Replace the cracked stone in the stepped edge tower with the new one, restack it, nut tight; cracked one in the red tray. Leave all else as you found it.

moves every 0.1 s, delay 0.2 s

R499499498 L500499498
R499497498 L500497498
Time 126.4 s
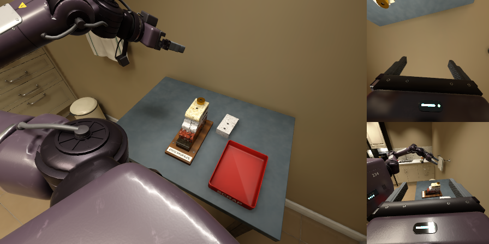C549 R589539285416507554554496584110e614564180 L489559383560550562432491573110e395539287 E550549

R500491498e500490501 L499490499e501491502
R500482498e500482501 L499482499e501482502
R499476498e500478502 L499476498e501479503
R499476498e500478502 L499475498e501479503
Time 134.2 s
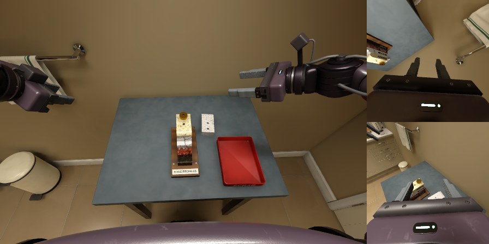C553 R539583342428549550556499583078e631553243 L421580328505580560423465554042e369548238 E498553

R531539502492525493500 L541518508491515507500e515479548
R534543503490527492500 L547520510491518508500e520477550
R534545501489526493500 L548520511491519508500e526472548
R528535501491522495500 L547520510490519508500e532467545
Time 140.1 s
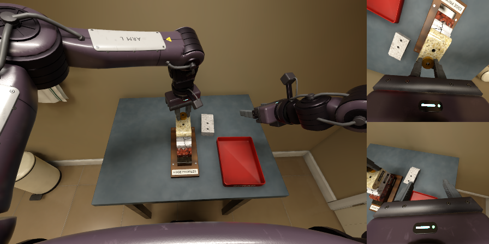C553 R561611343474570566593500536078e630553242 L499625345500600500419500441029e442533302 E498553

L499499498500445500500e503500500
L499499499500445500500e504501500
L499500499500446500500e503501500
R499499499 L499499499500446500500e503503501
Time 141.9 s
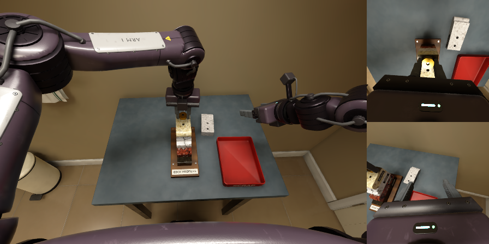C553 R561611343474570566593500536078e630553243 L499625345500600500600500496029e441536303 E498553

hold
L498499498500513500500e505495499
L498498498500535500500
L499498498501550500500
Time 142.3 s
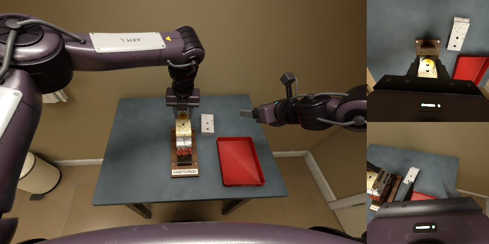C553 R561611343474570566593500536078e630553242 L499625345500600500600500493042e441535302 E498553

L499499498500554500500e508486496
L499500499500555500500
L500499499500555500500
L499499499500555500500e511486495
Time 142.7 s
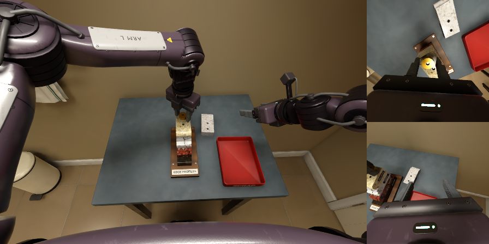C553 R561611343474570566593500536078e630553242 L499625345500600500568500427042e443529301 E498553

L499499499500555500500
L499499498500555500500
L498500498500554500500
L498499499500554500500e505497498
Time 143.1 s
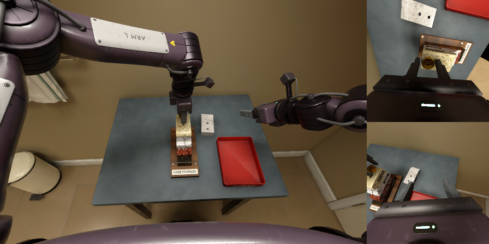C553 R561611343474570566593500536078e630553242 L499625345500600500490500400042e447523299 E498553

L499499499500555500500e502502500
L499499499500555500500e502503501
L499499499500555500500e502502501
L499500499500555500500e502501500
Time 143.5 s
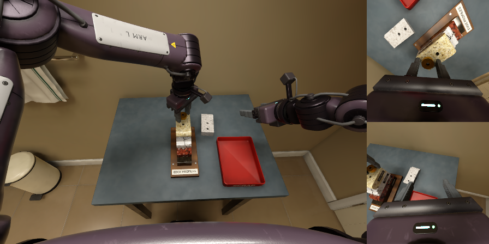C553 R561611343474570566593500536078e630553242 L499625345500600500419500441042e448521298 E498553

L499500498500555500500e502501500
L499499498500555500500e502501500
L499499499500555500500e502502501
L499499499500555500500e502502501
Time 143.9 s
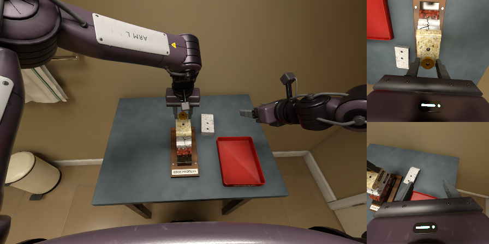C553 R560611343474570566593500536078e630553242 L499625345500600500405500532042e448521298 E498553

L499499499500555500500e502501500
L498499499500555500500e502501500
L499499498500555500500e502501500
L499500498500555500500e502502501
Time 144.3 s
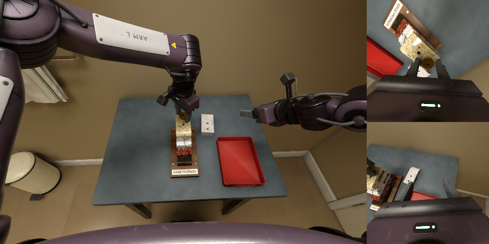C553 R561611343474570566593500536078e630553242 L499625345500600500461500592042e448521298 E498553

L499500499500555500500e502503501
L499499499500555500500e504501500
L499499499500555500500
L499499498500542500500
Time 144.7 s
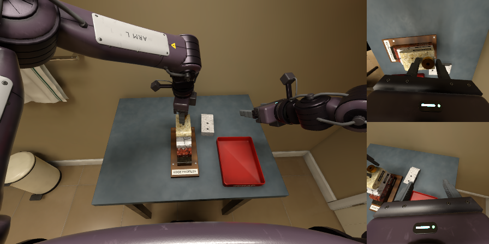C553 R561611343474570566593500536078e630553242 L499625345500600500533500594042e448520298 E498553

L499499498500520500500
hold
hold
hold
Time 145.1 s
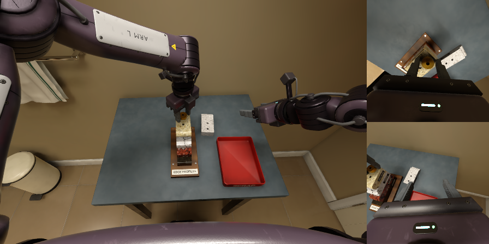C553 R560611343474570566593500536078e630553242 L499625345500600500574500567042e450518296 E498553

hold
L499499498500500500460
L499499498500500500460
L499499499500500500460
hold
L498500499500500500468
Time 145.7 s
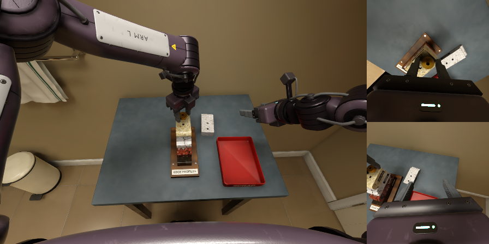C553 R561611343474570566593500536078e630553242 L499625345500600500574500567040e450518296 E498553

hold
L499500499500487500500
L499500499500465500500
L499500499500450500500
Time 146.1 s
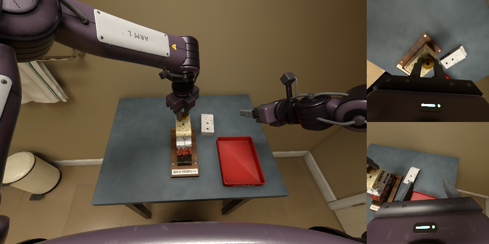C553 R560611343474570566593500536078e630553243 L499625345500600500572500569029e449519297 E498553

L499500499500445500500
L499500499500445500500
L499500499500445500500
L499500499501445500500
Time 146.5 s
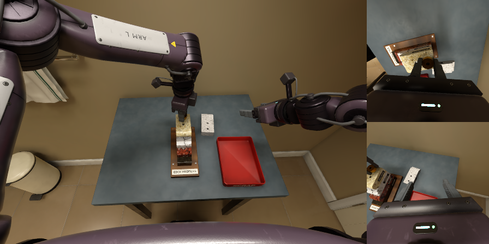C553 R561611343474570566593500536078e630553243 L499625345500600500505500600029e446525300 E498553

L499500499501445500500
L499500499501445500500
L499500499501445500500
L499500499501445500500e501507502
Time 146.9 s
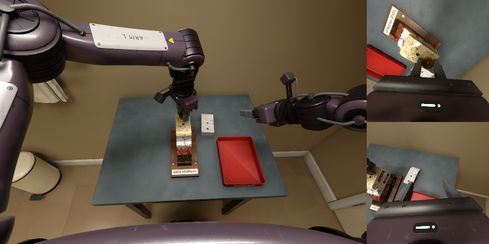C553 R561611343474570566593500536078e630553242 L499625345500600500429500570029e442532302 E498553

L499500499501445500500e503497499
L499500499501445500500
L499500499501445500500e503503501
L499500499501445500500e504499500
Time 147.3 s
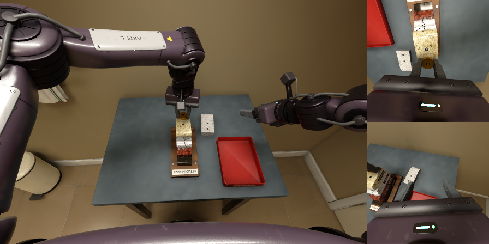C553 R561611343474570566593500536078e630553243 L499625345500600500400500494029e442534302 E498553

L499500499501445500500e503499500
L499500499500445500500e504500500
L499500499500445500500e503501500
L499500499500445500500e502504501
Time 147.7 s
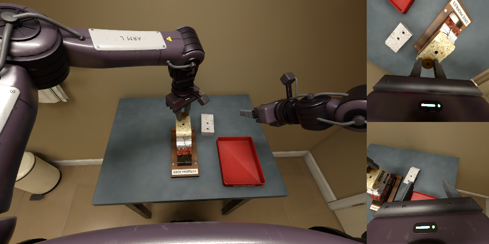C553 R561611343474570566593500536078e630554243 L499625345500600500439500421029e442533302 E498553

L499500499500445500500e503500500
L499500499500445500500e504500500
L499500499500445500500e504503501
L499500499500445500500e503500500
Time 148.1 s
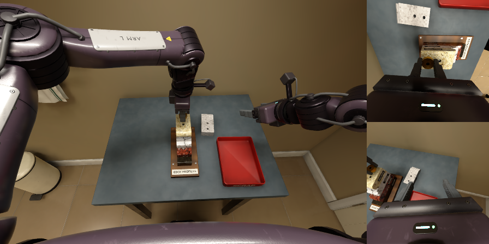C553 R561611343474570566593500536078e630554243 L499625345500600500518500402029e442533302 E498553

L499500499500445500500e503500500
L499500499500444500500e502504501
L499500499500445500500
L499500499500458500500
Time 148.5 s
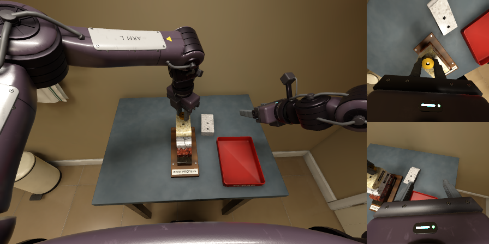C553 R561611343474570566593500536078e630553243 L499625345500600500586500449029e442533302 E498553

L499500499500480500500e502504501
hold
hold
L499500499500500500500
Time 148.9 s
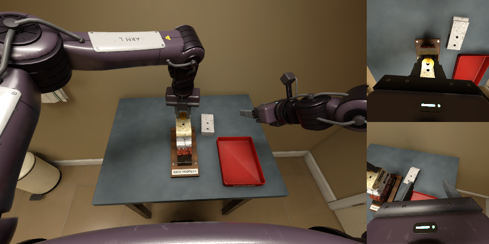C553 R561611343474570566593500536078e630553243 L499625345500600500600500495029e441535303 E498553

L499500499500500500513
hold
hold
hold
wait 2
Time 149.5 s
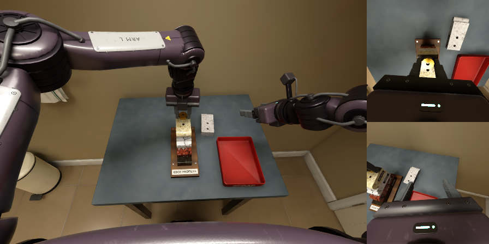C553 R561611343474570566593500536078e630553242 L499625345500600500600500495042e441535303 E498553

L498499498500512500500
L498499498500535500500
L499499498500550500500e508488497
L499499498500555500500
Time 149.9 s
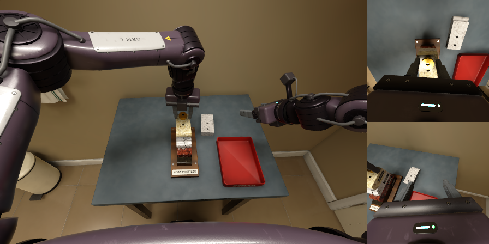C553 R561611343474570566593500536078e630553242 L499625345500600500598500481042e441534302 E498553

L499499499500555500500
L499499499500555500500e510486495
L499499499500555500500
L499499498500555500500
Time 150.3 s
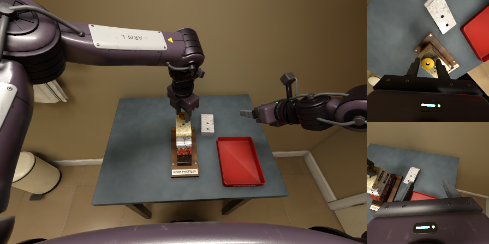C553 R561611343474570566593500536078e630553242 L499625345500600500542500409042e444527300 E498553

L499499498500554500500e510486494
L499499499500554500500e509490495
L499499499500555500500e504499499
L499500499500555500500
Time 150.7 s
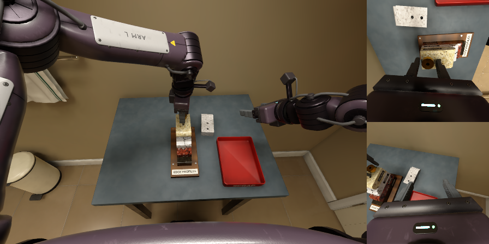C553 R560611343474570566593500536078e630553242 L499625345499600500470500405042e448521298 E498553

L498499499500555499500e503498499
L499499498500555499500e500502501
L499500498500555500500e501504502
L499500499501555500500e502504502
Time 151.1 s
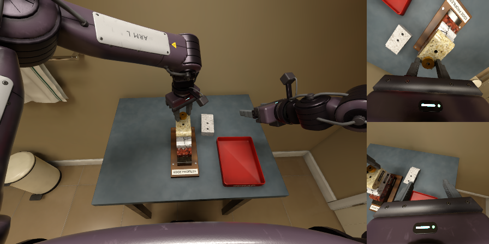C553 R560611343474570566593500536078e630553242 L499625345500600500409500459042e448521298 E498553

L499499499500555500500e503501500
L498499499500555500500e504501500
L499499499500555500500e502501500
L499499498500555500500e502502501
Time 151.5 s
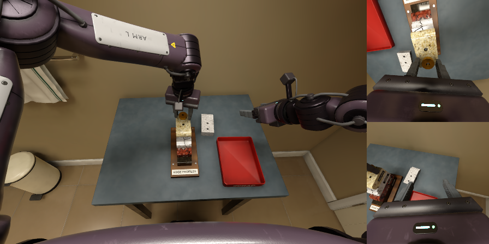C553 R561611343474570566593500536078e630553242 L499625345500600500409500542042e448521298 E498553

L499499498500555500500e502503501
L499500499500555500500e501503501
L499500499500555500500e503501500
L499499499500554500500e503501500
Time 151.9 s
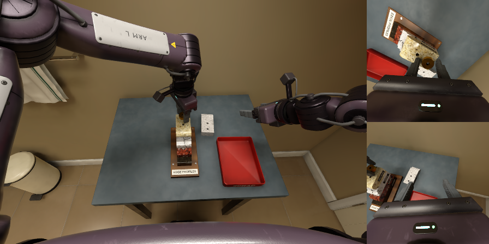C553 R561611343474570566593500536078e630553242 L499625345500600500481500598042e448521298 E498553

L499499498500555500500e503501500
L499499498500555500500
L499499499500542500500
L499499499500520500500
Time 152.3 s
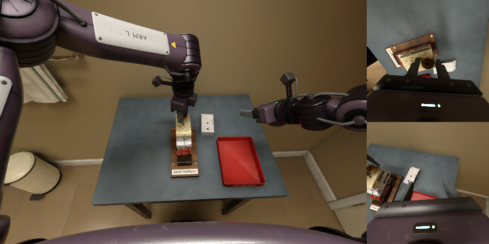C553 R560611343474570566593500536078e630553242 L499625345500600500552500585042e449519297 E498553

hold
hold
L498499499500500500460
L498499499500500500460
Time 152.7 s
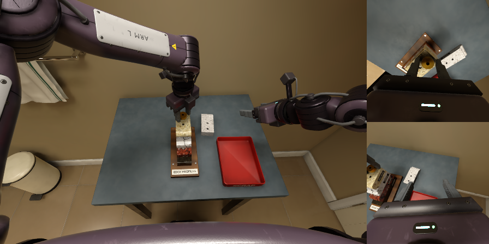C553 R560611343474570566593500536078e630553243 L499625345500600500574500567042e450518296 E498553

L499499499500500500460
L499499498500500500462
hold
hold
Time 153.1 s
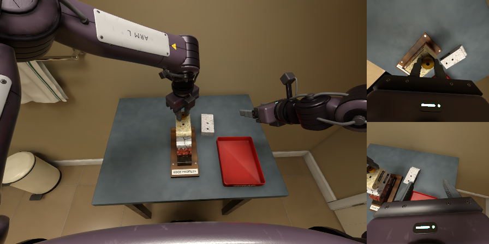C553 R561611343474570566593500536078e630553242 L499625345500600500574500567029e450518296 E498553

L499499498500496500500
L499499498500476500500
L499499498500455500500
L500499498500446500500
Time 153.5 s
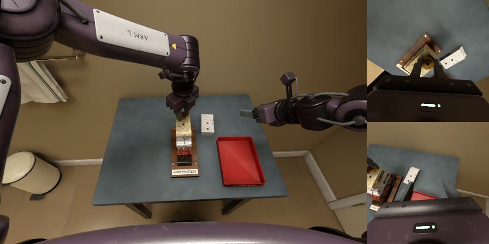C553 R561611343474570566593500536078e630553242 L499625345500600500563500578029e449519297 E498553

L500499498501445499500
L500499499501445499500
L500499499500445500500
L500499499501445500500
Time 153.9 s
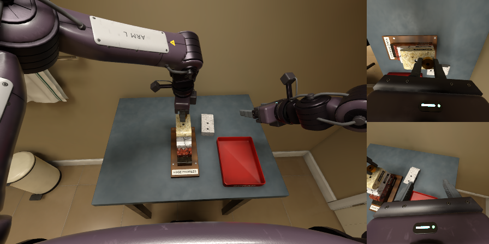C553 R561611343474570566593500536078e630553242 L499625345500600500484500599029e445525300 E498553

L500499499501445500500
L499499499501445500500
L499499499501445500500e499508502
L499499499501445500500e502501500
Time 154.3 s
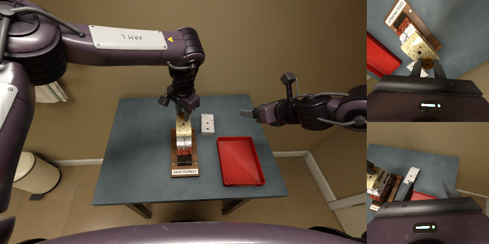C553 R561611343474570566593500536078e630553242 L499625345500600500416500553029e442532302 E498553

L499499499501445500500e503500500
L499499499501445500500e504502501
L499499499501445500500e503502501
L499499499501445500500e503500500
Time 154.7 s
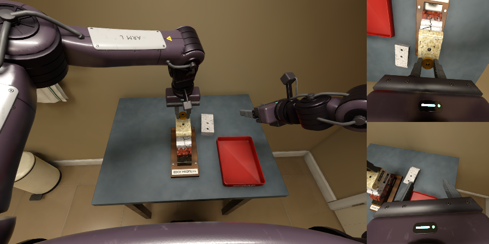C553 R561611343474570566593500536078e630553242 L499625345500600500407500462029e442533302 E498553

L499499499501445500500e503501500
L498499499500445500500e503503501
L498499499500445500500e502500500
L498499499501445500500e504499500
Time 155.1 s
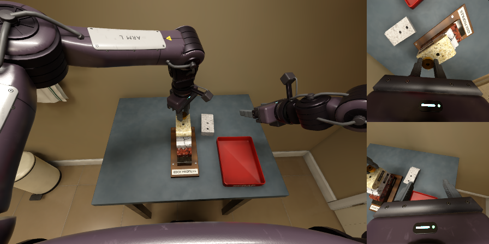C553 R561611343474570566593500536078e630553242 L499625345500600500457500410029e441533302 E498553

L498499499500445500500e504503501
L498499499500445500500e504502501
L498499499500445500500e504500500
L498499498500445500500e504500500
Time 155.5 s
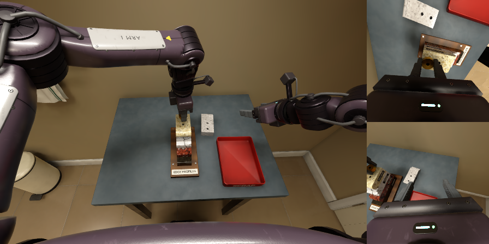C553 R560611343474570566593500536078e630553242 L499625345500600500548500412029e441533302 E498553

L498499498500445500500e503500500
L498499498500445500500
L499499498500448500500
L499499498500468500500e502508502
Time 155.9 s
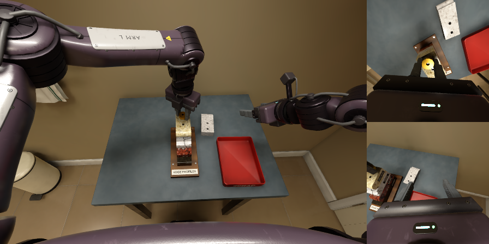C553 R560611343474570566593500536078e630553242 L499625345500600500595500468029e441533302 E498553

hold
L499499498500499500500
hold
L499499498500500500513
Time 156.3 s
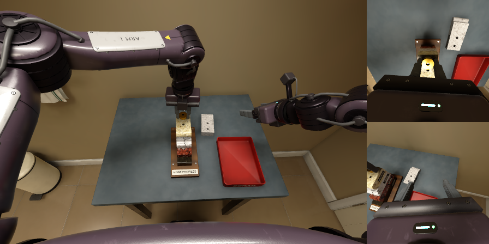C553 R561611343474570566593500536078e630553242 L499625345500600500600500495029e441535303 E498553

hold
hold
hold
L499500499500504500500
L498500499500523500500
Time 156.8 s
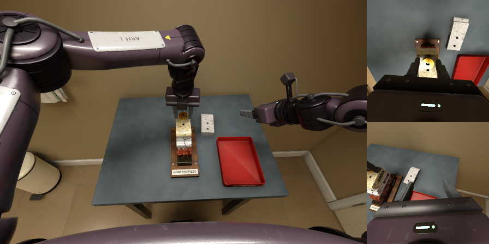C553 R561611343474570566593500536078e630553242 L499625345500600500600500495042e441535303 E498553

L498499499500544500500e506489497
L499499498500553500500
L499499498500555500500
L499499499500555500500e509486496
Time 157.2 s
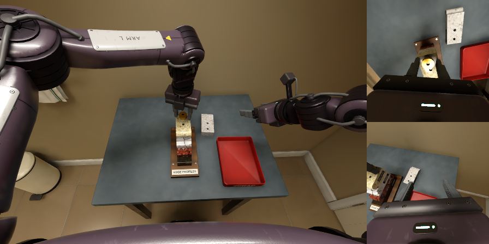C553 R561611343474570566593500536078e630553242 L499624345500600500588500452042e442531302 E498553

L499499499500555500500
L499499499500555500500
L499500499500555500500e511487494
L499499498500554500500
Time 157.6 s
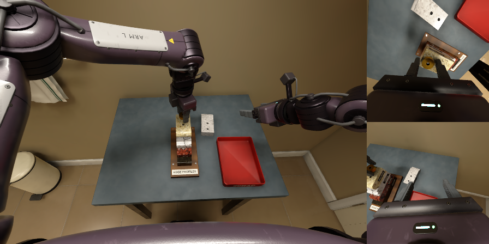C553 R561611343474570566593500536078e630553242 L499625345500600500522500402042e445525300 E498553

L499499498500554500500e508492496
L499499499500555500500e503499499
L498499499500555500500e501503501
L498500499500555500500
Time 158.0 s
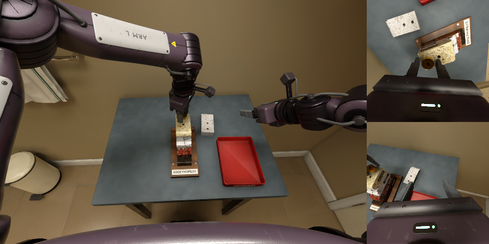C553 R560611343474570566593500536078e630553242 L499625345500600500442500419042e448521298 E498553

L499500499500555499500e503499499
L500499498500555500500e501503501
L499499498500555500500e501504502
L499499499500555500500e501504502
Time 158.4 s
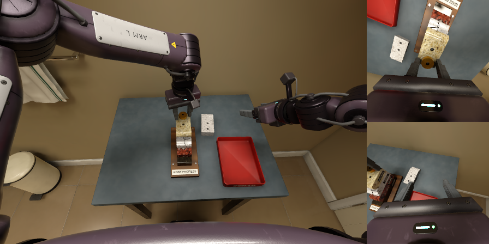C553 R561611343474570566593500536078e630553242 L499625345500600500401500490042e448520297 E498553

L498500499500555500500
L499500499500555500500e503499499
L499499498500555500500e501503501
L499499498500555500500e501503501
